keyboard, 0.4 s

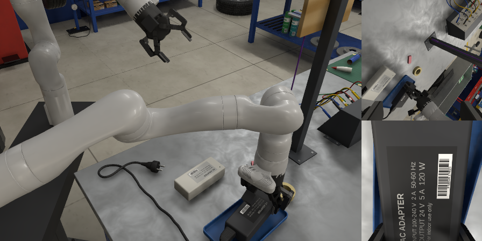R 215 683 531, 4 100 5, -74 0 67, 64. L -12 406 867, 68 66 -32, 72 -68 12, 85. Camera 730, 0 61 79, 100 0 0

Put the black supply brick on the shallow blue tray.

R> d1 f16 w1 z16
